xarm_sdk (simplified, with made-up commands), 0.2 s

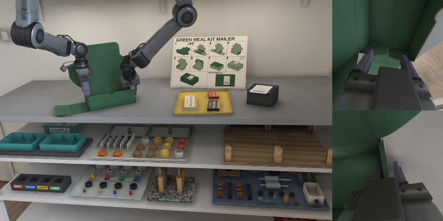R 348 -113 26, 49 -10 -86, 1 -99 12, 34. L 328 120 85, 1 0 -100, -100 0 -1, 79. Base. Camera -1205 274 534, 87 -33 -36, -37 -93 -6
right.set_servo_cartesian([348.5, -113.3, 26.4, 172.2, -29.2, 4.2])
right.set_gripper_position(311)
left.set_servo_cartesian([328.5, 120.2, 85.1, -179.6, -0.2, -89.9])
left.set_gripper_position(711)
base.move(0.0, 0.0, 0.0)

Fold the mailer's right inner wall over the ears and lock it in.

right.set_servo_cartesian([347.6, -114.0, 24.3, 172.1, -29.7, 4.3])
left.set_servo_cartesian([327.7, 122.2, 91.1, -180.0, -0.1, -89.4])
left.set_gripper_position(716)
